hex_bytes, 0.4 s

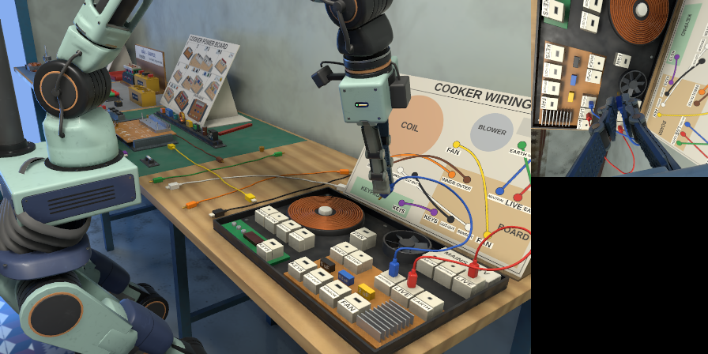R 184 285 696, 23 96 17, 42 -25 87, 11. Base. Camera 1257, 0 38 93, 100 0 0

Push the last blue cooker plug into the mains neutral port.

60E7AD8297D452859AFFF800800800
